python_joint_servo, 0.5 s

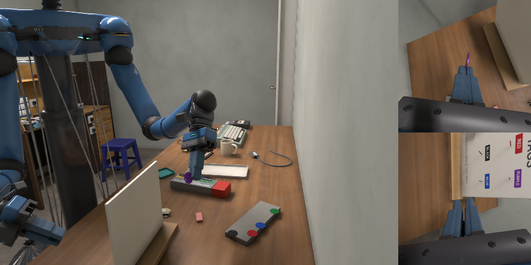R joints 22 15 95 54 -95 27, 580 -220 139, 41 71 -58, 38 44 81, 9. L joints 1 35 86 32 -95 101, 694 107 220, 37 -52 -77, -93 -14 -35, 0. Torso joints 632. Camera 1209 -304 521, -74 62 -27, 65 76 -5
right.servo_j([0.378, 0.257, 1.660, 0.947, -1.654, 0.475])
right.gripper.move(0.009)
left.servo_j([0.012, 0.616, 1.493, 0.551, -1.654, 1.771])
left.gripper.move(0.000)
torso.move(0.632)

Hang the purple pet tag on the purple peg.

left.servo_j([-0.237, 0.695, 1.611, 0.321, -1.847, 2.288])
